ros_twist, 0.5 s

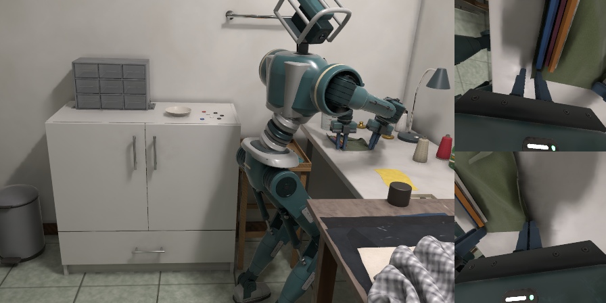R 488 58 780, -24 7 -97, 92 -29 -25, 2. L 343 97 778, 0 -1 -100, 95 -30 0, 19. Base. Camera -842 -1400 1416, 36 87 -35, 93 -37 4

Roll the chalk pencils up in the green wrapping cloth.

right_twist: {linear: {x: 0.000, y: 0.000, z: 0.000}, angular: {x: 0.00, y: 0.00, z: 0.00}}
right_gripper: {position: 0.000}
left_twist: {linear: {x: 0.000, y: 0.000, z: -0.002}, angular: {x: 0.00, y: 0.00, z: 0.00}}
left_gripper: {position: 0.014}
cmd_vel: {linear: {x: 0.000, y: 0.000}, angular: {z: 0.000}}
